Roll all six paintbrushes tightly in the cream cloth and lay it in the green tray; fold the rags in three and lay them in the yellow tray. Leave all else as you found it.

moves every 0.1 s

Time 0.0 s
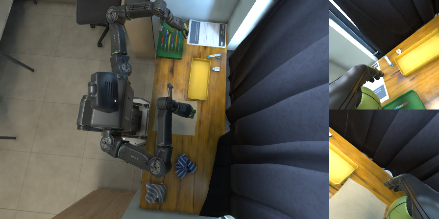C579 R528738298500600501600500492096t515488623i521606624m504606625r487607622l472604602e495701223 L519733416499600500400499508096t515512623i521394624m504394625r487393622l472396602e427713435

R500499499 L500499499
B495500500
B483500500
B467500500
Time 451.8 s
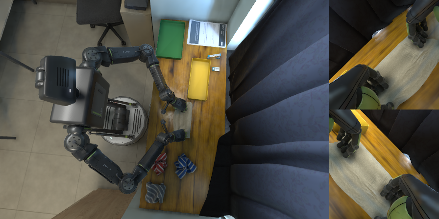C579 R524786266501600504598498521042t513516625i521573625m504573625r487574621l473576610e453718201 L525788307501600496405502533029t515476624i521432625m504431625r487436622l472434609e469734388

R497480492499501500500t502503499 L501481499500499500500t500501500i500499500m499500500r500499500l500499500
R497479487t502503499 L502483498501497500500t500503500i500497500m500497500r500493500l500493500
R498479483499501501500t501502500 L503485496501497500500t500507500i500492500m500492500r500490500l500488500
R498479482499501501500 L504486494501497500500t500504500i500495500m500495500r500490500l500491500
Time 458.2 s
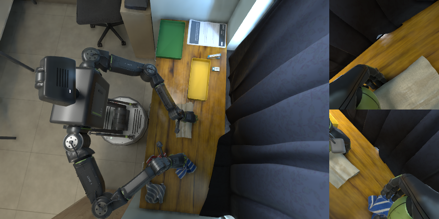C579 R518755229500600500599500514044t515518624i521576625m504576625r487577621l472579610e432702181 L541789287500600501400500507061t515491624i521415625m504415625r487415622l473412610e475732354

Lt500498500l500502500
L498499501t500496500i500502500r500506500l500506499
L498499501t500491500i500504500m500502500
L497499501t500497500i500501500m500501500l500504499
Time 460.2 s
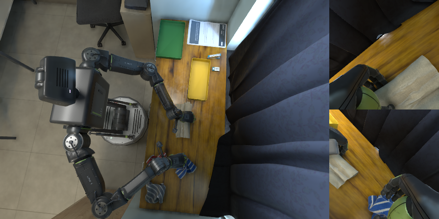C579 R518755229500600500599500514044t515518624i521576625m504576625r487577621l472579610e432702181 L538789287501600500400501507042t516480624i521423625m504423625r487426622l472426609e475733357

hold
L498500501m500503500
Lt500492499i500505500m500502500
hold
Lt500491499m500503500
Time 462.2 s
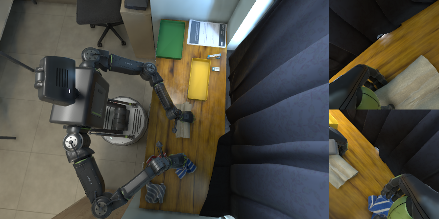C579 R518755229500600500599500514044t515518624i521576625m504576625r487577621l472579610e432702181 L537789287501600500400501507042t515480625i521423626m504423625r487427622l472427609e475733357

L498503501t500490498
Lt500489498i500507499m500503500
L498502501t500490498i500506499
Lt500493499i500505500m500502500
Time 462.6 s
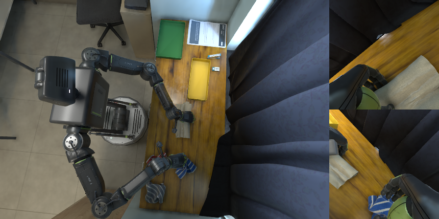C579 R518755229500600500599500514044t515518624i521576625m504576625r487577621l472579610e432702181 L537788287501600500400501507041t515479624i521423625m504424625r487427622l472427609e475733357

L499503502
Lt500493499
hold
hold
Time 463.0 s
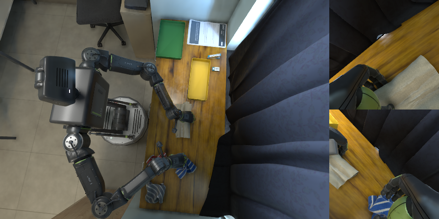C579 R518755229500600500599500514044t515518624i521576625m504576625r487577621l472579610e432702181 L537789287501600500400501507041t515479624i521423626m504423625r487427622l472427609e475733357

hold
hold
L496502502
L493501502
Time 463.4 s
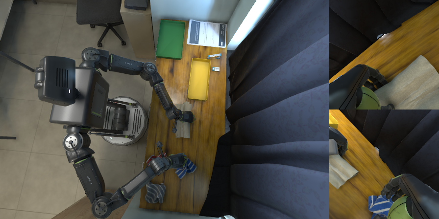C579 R518755229500600500599500514044t515518624i521576625m504576625r487577621l472579610e432702181 L537788287501600500400501507041t515479624i521423626m504423625r487427622l472427609e475733357

L491501503
L488501503t500492499i499506499m500503500
L485501504
L483500505
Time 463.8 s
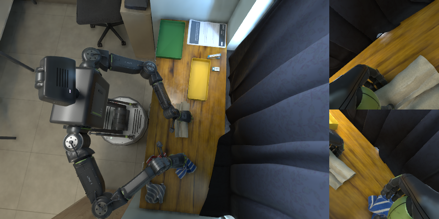C579 R518755229500600500599500514044t515518624i521576625m504576625r487577621l472579610e432702181 L533788288501600500400501507041t515479624i521423626m504423626r487428622l472427609e475735360

L483501505i500506499r501502499l500501500
L483501505
L483501506
L483501507
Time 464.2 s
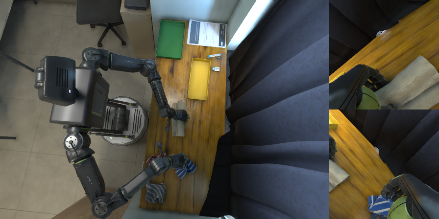C579 R518755229500600500599500514044t515518624i521576625m504576625r487577621l472579610e432702181 L526788290501600500400501507040t515479624i521423625m504423626r488429621l472428609e474736365

L483501508
L483501508
L484501508
L484501508
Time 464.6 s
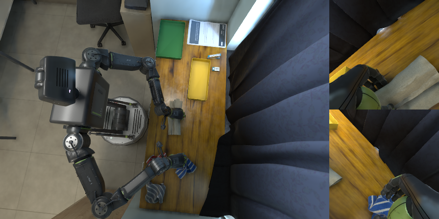C579 R518755229500600500599500514044t515518624i521576625m504576625r487577621l472579610e432702181 L520788292501600500400501507040t515479624i521424625m504423626r488429621l472428609e472738369

L484501509
L484501509
L484501509
L484501509
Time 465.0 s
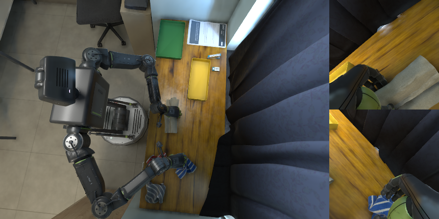C579 R518755229500600500599500514044t515518624i521576625m504576625r487577621l472579610e432702181 L513788296501600499400501507040t515479624i521424625m504423626r488429621l472428609e471740374

L484501509
L484501509
L484501508
L484501508
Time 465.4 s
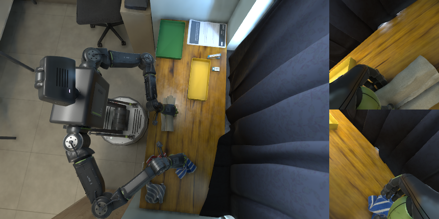C579 R518755229500600500599500514044t515518624i521576625m504576625r487577621l472579610e432702181 L507788299501600499400501507040t515479624i521424625m504423626r488429621l472428609e469741378

L484501509
L484501509
L484501509
L484501509
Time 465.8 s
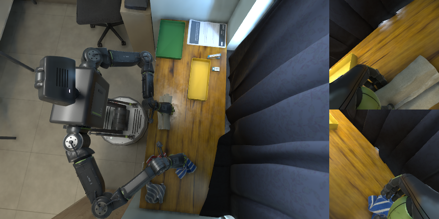C579 R518755229500600500599500514044t515518624i521576625m504576625r487577621l472579610e432702181 L501788302501600500400501507040t515479624i521424625m504423626r488429621l472428609e467743381

L484501509
L484501509
L484501508
L485501509
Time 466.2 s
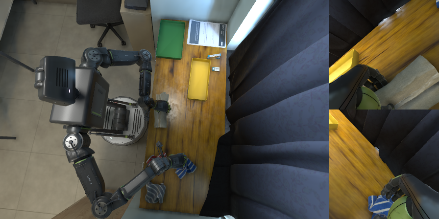C579 R518755229500600500599500514044t515518624i521576625m504576625r487577621l472579610e432702181 L495788305501600499400501507040t515479624i521424625m504423626r488429621l472428609e465744385

L485501509
L484501508
L486501507
L489501507
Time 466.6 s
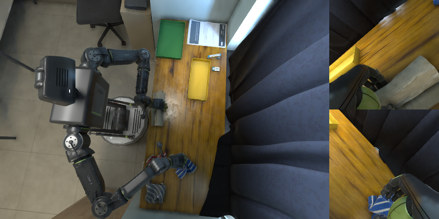C579 R518755229500600500599500514044t515518624i521576625m504576625r487577621l472579610e432702181 L489788308501600499400501507040t515479624i521424625m504423626r488429621l472428609e463745388

L491501505
L493501504
hold
hold
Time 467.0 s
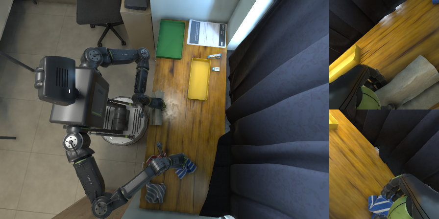C579 R518755229500600500599500514044t515518624i521576625m504576625r487577621l472579610e432702181 L487788310501600499400501507040t515479624i521424625m504423626r488429621l472428609e462745389

hold
L497501502
L496501502
L495501501
L493501501
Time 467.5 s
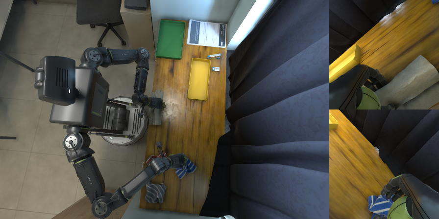C579 R518755229500600500599500514044t515518624i521576625m504576625r487577621l472579610e432702181 L486788310501600500400501507040t515479624i521424625m504423626r488429621l472428609e462746389

L492501501
L491501502
L491501502
L490501502
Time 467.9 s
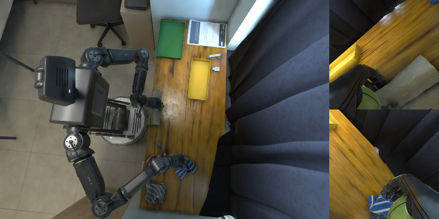C579 R518755229500600500599500514044t515518624i521576625m504576625r487577621l472579610e432702181 L483788310501600500400501507040t515479624i521424625m504423626r488429621l472428609e461747389

L490501501
L491501501
L491501501
L490501502
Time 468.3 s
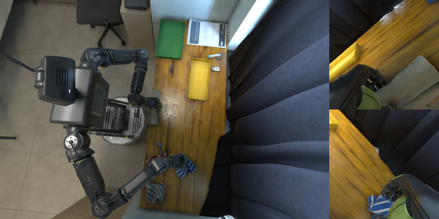C579 R518755229500600500599500514044t515518624i521576625m504576625r487577621l472579610e432702181 L480788310501600500400501507040t515479624i521424625m504423626r488429621l472428609e460748389

L491501501
L493501501
L494501501
L495501501
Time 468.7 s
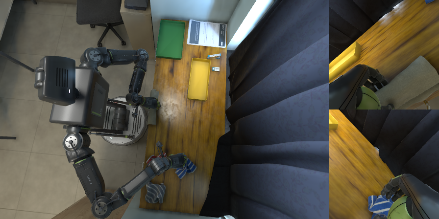C579 R518755229500600500599500514044t515518624i521576625m504576625r487577621l472579610e432702181 L477788310501600500400501507040t515479624i521424625m504423626r488429621l472428609e460749389

hold
hold
hold
hold
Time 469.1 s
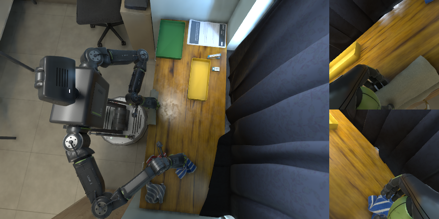C579 R518755229500600500599500514044t515518624i521576625m504576625r487577621l472579610e432702181 L477788311501600500400501507040t515479624i521424625m504423626r488429621l472428609e460749389

hold
hold
hold
hold
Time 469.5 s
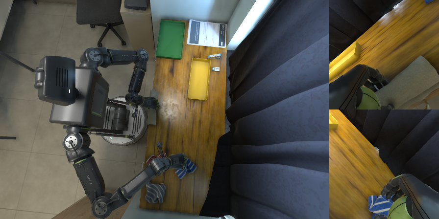C579 R518755229500600500599500514044t515518624i521576625m504576625r487577621l472579610e432702181 L477788311501600500400501507040t515479624i521424625m504423626r488429621l472428609e460749389

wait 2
L499501501
hold
Lt500493499
L500501501500501501500t500496499i500504499r500499500l500498500
Lt500501500i500502500m500501500r500496500l500495500
L500501501t500503500i500501500r500495500l500494500
